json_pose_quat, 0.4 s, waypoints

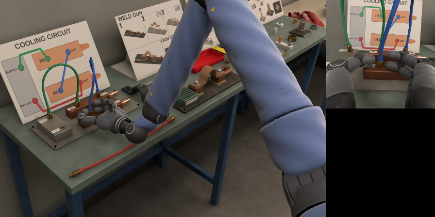R 728 -770 70, 78 -61 -15, -61 -79 -1, 28, tips 0 -26 158, 15 25 160, -15 24 160. Base. Camera 362 337 856, 7 -83 -56, -99 -11 5
{"arm": {"position": [0.728, -0.770, 0.070], "rotation": [0.208, 0.715, -0.249, 0.620], "gripper": 0.028, "thumb": [0.000, -0.026, 0.158], "index": [0.015, 0.025, 0.160], "middle": [-0.015, 0.024, 0.160]}, "base": [0.000, 0.000, 0.000]}

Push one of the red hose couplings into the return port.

{"arm": {"position": [0.681, -0.719, 0.100], "rotation": [0.143, 0.757, -0.302, 0.561]}}
